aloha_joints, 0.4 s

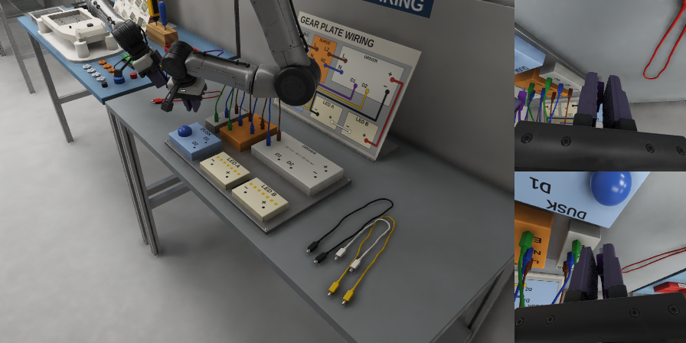R joints 16 26 -127 128 -21 -96 85, -18 -67 126, 25 19 -95, -58 81 1, 11. L joints -21 50 -88 130 -44 -64 60, -20 133 129, 35 -30 -89, 64 77 -1, 11. Torso joints 608. Base. Camera -530 -1034 714, 48 62 -62, 78 -62 -1
[-0.371, 0.867, -1.543, 2.261, -0.767, -1.125, 1.052, 0.12, 0.272, 0.447, -2.220, 2.231, -0.363, -1.683, 1.479, 0.12, 0.608, 0.000, 0.000, 0.000]

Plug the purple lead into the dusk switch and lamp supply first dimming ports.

[-0.369, 0.822, -1.546, 2.256, -0.758, -1.153, 1.020, 0.00, 0.231, 0.570, -2.254, 2.239, -0.624, -1.564, 1.409, 0.00, 0.607, 0.000, 0.000, 0.000]
